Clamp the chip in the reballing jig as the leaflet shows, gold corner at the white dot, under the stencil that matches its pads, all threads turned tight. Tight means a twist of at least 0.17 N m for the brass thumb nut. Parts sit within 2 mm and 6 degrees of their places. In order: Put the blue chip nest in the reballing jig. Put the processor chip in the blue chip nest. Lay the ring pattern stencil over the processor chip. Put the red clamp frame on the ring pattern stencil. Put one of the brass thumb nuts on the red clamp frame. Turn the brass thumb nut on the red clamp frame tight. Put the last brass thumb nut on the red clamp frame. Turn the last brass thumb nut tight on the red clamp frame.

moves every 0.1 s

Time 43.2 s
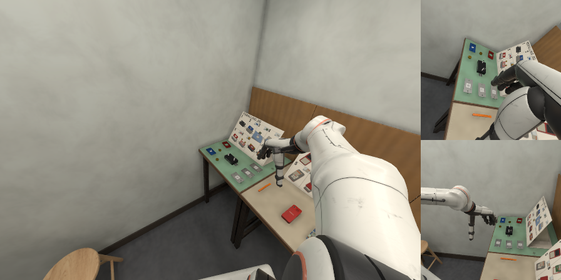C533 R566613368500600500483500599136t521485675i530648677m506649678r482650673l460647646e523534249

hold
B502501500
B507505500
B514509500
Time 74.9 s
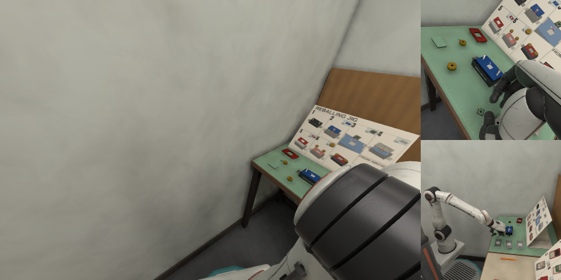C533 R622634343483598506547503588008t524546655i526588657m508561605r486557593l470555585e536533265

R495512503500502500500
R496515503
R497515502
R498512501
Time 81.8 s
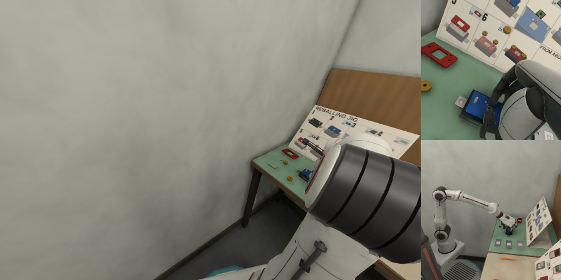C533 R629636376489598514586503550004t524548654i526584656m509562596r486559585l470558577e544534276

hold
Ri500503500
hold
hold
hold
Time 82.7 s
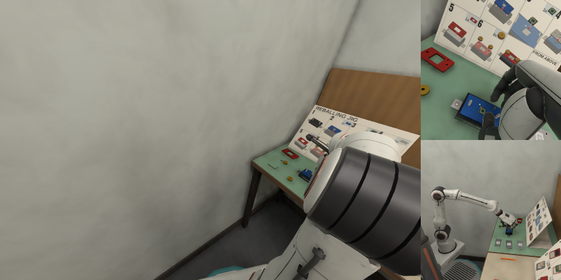C533 R630629373489598514586502550016t524541654i524593657m509562599r486558588l469557579e542534274

R517487470501498499500t499488501m500500506r500498505l500500502
R522498461501497499500t499493501m500500504r500500503l500500502
R526504454501497499500r500500503l500500502
R528505451501497499500i500501500m500500502r500501502l501500502
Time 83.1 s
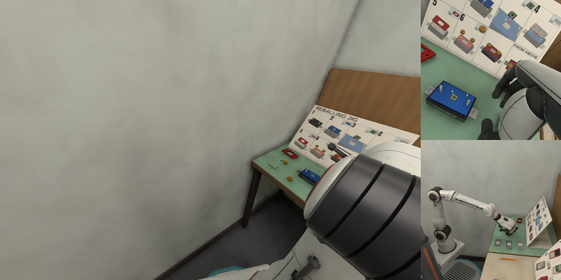C533 R641628355490598515584500554029t523531656i523601657m509562605r486557593l469557581e540533269

R529504450500497499500l501500502
R527503454500497498500l501500502
R521503464l500499502
R513502476500499499500
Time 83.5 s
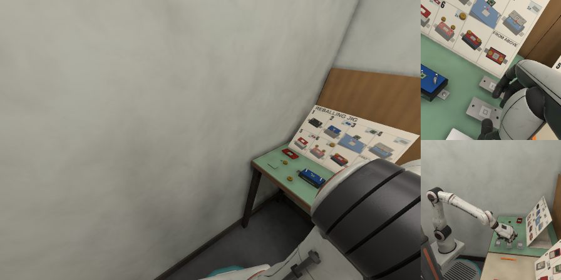C533 R651629338491598516582498557030t523531656i523602657m509562606r486557593l469556584e542533268

R506501489
Rl501500501
R499500500
hold
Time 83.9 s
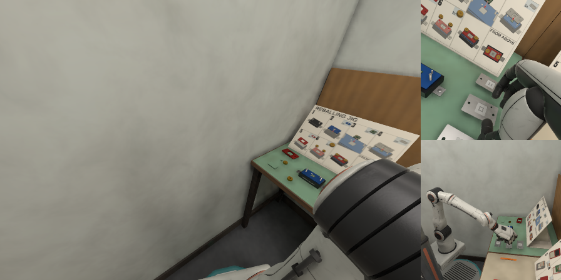C533 R652630336491598516582498557030t523531656i523602657m509562606r486557593l470556585e543533267

R500500501
R501505504499499500500
R502510507
R503514509
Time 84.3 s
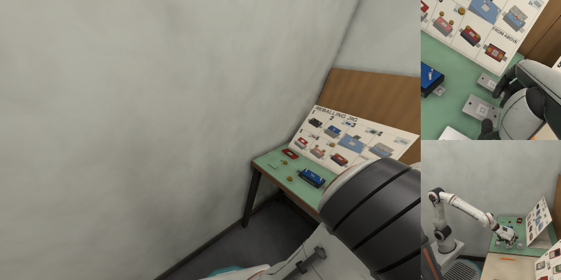C533 R653633338491598515581498558030t523531656i523602657m509562606r486557593l470556585e545533268

R503516509
R501517506500499499500
R500516502
R499513500
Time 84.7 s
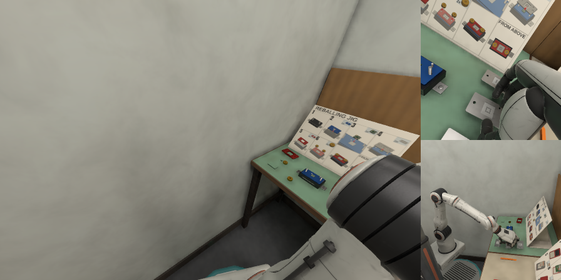C533 R654640340491599514581498559030t523531656i523602657m509562606r486557593l470556585e549534271

R499509500
R499505500
hold
hold
Rt500503499i500497499
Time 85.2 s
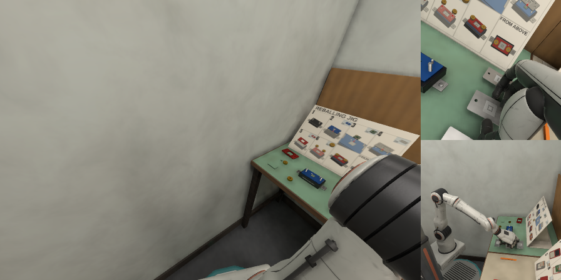C533 R654642340492599515581498559030t523531656i523602657m509562606r486557593l470556585e550535271

Rt501505499i501495500
Ri501495500
Ri500499500
Rt499500500i500497498m500500499l500500499
Rt499501500i500496498m500500496r500500497l500500497
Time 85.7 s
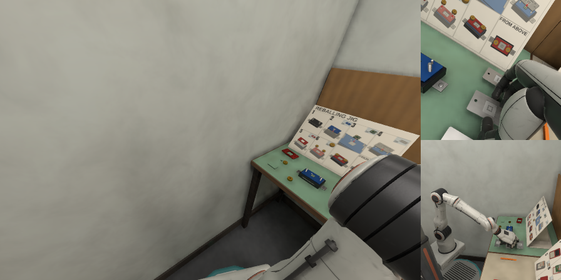C533 R654642340492599515581498559025t523534655i524599657m509562605r486557593l470556585e550535271

Rt500503499i501494499m500499495r500500496l500500496
Rm500500495r500500496
Rm500500496r500501497l501501497
Rr500501497
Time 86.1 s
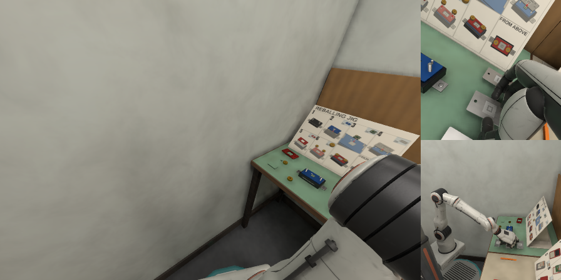C533 R654642340492599515581498559024t523534655i524597657m509562599r486557589l470556580e550535271

hold
R499499500
R499491500
R499481501
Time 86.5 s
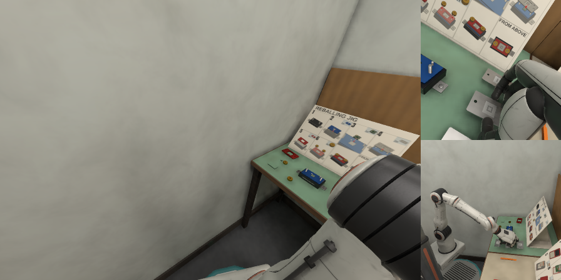C533 R654641340492599515581498559024t523534655i524597657m509562598r486558587l470557579e549534271

R497469505
R493463511500501500500
R486470521
R479482532499501500500
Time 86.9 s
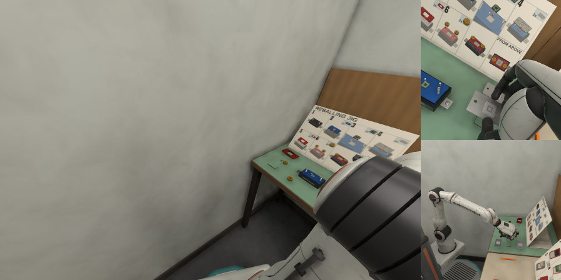C533 R650627347492599515582498558024t523534655i524597657m509562598r486558587l470557579e544533269

R474493541499502500500
R471497546500502500500
R469500547500502500500
R471499543500502500500t501505498m500500498r499501499l500500499
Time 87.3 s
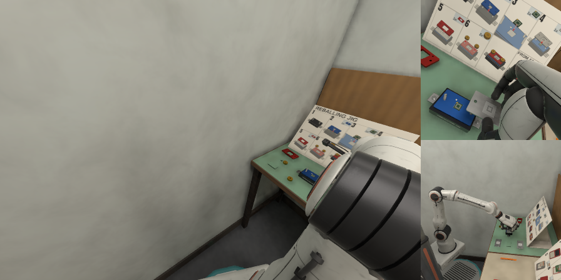C533 R637626367493599514584499555024t523534655i524597657m509562598r486558587l470557579e542533271

R477499534
R486499522501501500500r500501498l500500498
R493500510i501495498m500501499
Rt500506498i501494497m500501498r500501498
